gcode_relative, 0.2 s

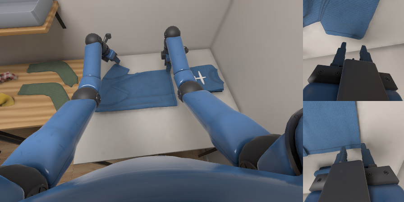R 688 -176 840, 0 0 -100, 100 1 0, 40. L 778 155 845, 35 -24 -90, 57 82 0, 40. Base. Camera 96 -7 1483, 48 -5 -87, -11 -99 0

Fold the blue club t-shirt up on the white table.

G4 P0
